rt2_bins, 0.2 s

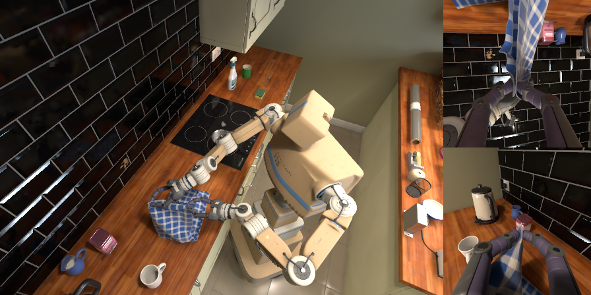R 711 -29 1205, 93 10 -36, 11 -99 0, 0, tips 0 -3 145, 0 13 147. L 565 35 1207, 78 -56 -27, 58 81 1, 0, tips 0 5 147, 0 -12 148. Camera 625 515 2165, -24 -60 -77, -94 34 3

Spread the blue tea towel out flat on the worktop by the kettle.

0 119 114 107 127 139 122 255 128 129 128 128 127 128 120 114 107 136 134 122 255 128 128 128 128 128 128
